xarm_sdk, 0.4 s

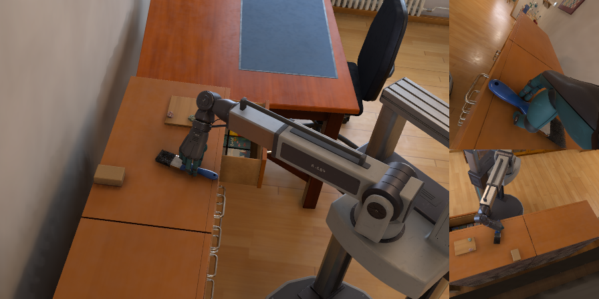R 292 -549 14, 2 0 -100, 89 46 2, 34, tips 15 21 121, 23 70 123, 6 71 122, -9 31 77, -19 32 70. Camera 1129 422 1360, -50 -51 -70, -76 64 9
arm.set_servo_cartesian([292.5, -549.1, 14.2, 179.0, 0.2, 117.5])
arm.set_gripper_position(310)
arm.move_thumb(15.3, 21.4, 120.9)
arm.move_index(23.4, 70.1, 122.7)
arm.move_middle(6.3, 70.7, 122.2)
arm.move_ring(-9.0, 30.9, 77.4)
arm.move_little(-18.5, 32.0, 69.8)

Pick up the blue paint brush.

arm.set_servo_cartesian([293.5, -548.5, 12.4, 178.9, 0.2, 117.5])
arm.set_gripper_position(307)
arm.move_thumb(15.1, 22.5, 122.3)
arm.move_index(23.6, 67.5, 123.4)
arm.move_middle(6.0, 70.4, 123.0)
arm.move_ring(-9.1, 31.2, 78.2)
arm.move_little(-18.2, 32.2, 71.1)
